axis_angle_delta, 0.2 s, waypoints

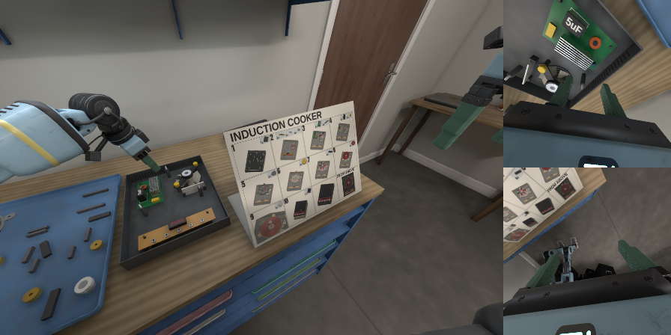R 402 -420 1155, 0 0 -100, 0 -100 0, 110. L 672 264 950, 18 -18 -97, 72 69 1, 53. Base. Camera 204 -11 1303, 75 -10 -65, -13 -99 0

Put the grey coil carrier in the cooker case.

right position: 0.0 0.0 0.0; rotation: -0.99 0.15 0.00 0.1
left position: -1.9 5.3 -0.1; rotation: -0.08 0.11 0.99 3.5
base: 0.0 0.1 0.0
